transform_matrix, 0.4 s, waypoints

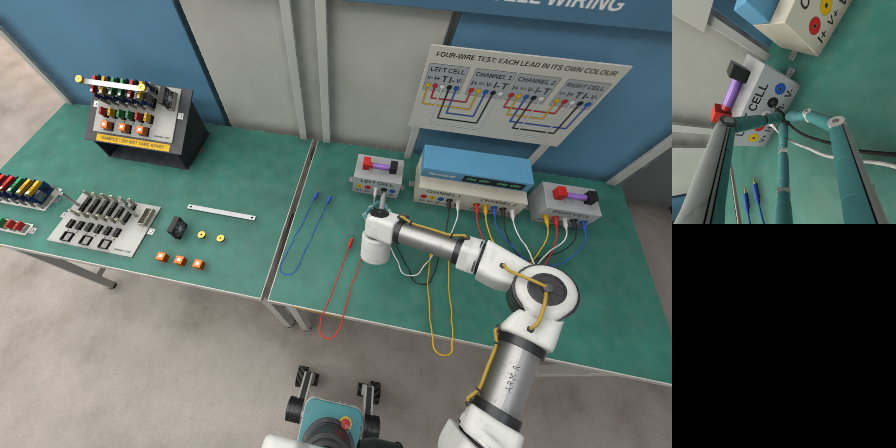R 796 -39 49, 85 -2 -53, -53 1 -85, 6, tips 0 -8 199, 9 4 199, -9 4 199. Base. Camera 231 8 890, 47 10 -88, 20 -98 0
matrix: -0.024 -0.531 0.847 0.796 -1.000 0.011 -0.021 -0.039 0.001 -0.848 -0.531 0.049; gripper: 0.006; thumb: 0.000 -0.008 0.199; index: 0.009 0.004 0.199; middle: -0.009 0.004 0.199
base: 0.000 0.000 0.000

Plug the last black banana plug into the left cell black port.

matrix: -0.037 -0.523 0.852 0.806 -0.999 0.017 -0.034 -0.042 0.003 -0.852 -0.523 0.048; gripper: 0.000; thumb: 0.000 -0.008 0.198; index: 0.005 0.003 0.198; middle: -0.005 0.003 0.198
